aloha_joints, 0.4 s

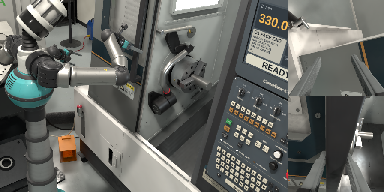R joints 82 29 -67 106 -148 88 65, 577 -52 1293, 87 0 -50, 1 -100 0, 40. L joints -11 57 5 105 20 -39 -64, 479 459 1055, 84 23 -49, 53 -16 83, 66. Torso joints 397. Camera -463 -1318 1965, 57 65 -50, 78 -62 8
[-0.195, 0.999, 0.081, 1.832, 0.349, -0.682, -1.119, 0.83, 1.439, 0.499, -1.174, 1.844, -2.592, 1.533, 1.138, 0.50, 0.397]

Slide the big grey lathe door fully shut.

[-0.073, 0.862, 0.118, 1.794, 0.387, -0.857, -0.931, 0.82, 1.419, 0.602, -1.143, 1.896, -2.557, 1.501, 1.099, 0.00, 0.397]
